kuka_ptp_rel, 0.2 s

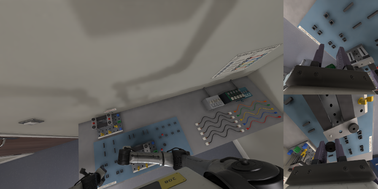R joints 0 -1 -70 93 -1 -94 -4, 165 105 183, 0 0 -100, -96 28 0, 24. L joints 15 66 -98 122 10 -56 -54, 98 309 185, 0 0 -100, 63 -78 0, 36. Torso joints 743. Base. Camera 218 -19 1011, 41 -13 -90, -30 -95 0

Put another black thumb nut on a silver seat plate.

R: PTP_REL {A1 0.01, A2 -0.12, A3 0.01, A4 -1.72, A5 -0.04, A6 1.61, A7 0.00}
R: GRIP(0.0)
